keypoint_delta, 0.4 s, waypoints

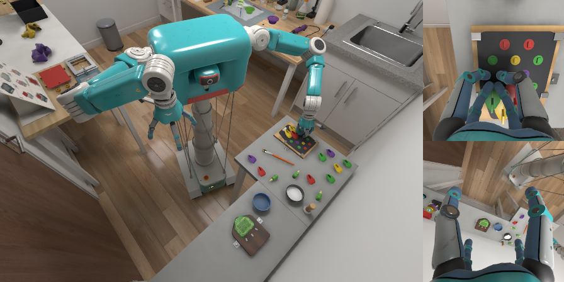R -119 527 391, 0 100 0, 93 0 37, 126, tips 0 -73 123, 72 0 123, 0 72 123, -72 0 123. L 519 932 666, 13 98 -15, -8 -14 -99, 11, tips 0 16 123, 16 0 123, 0 -9 120, -10 0 120. Base. Camera 965, 1 83 55, 100 -1 0

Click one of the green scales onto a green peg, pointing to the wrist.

R503500499500499500500500500 L514467480492498482500502522t500500500i500500500m500479508r482500508 B500500500
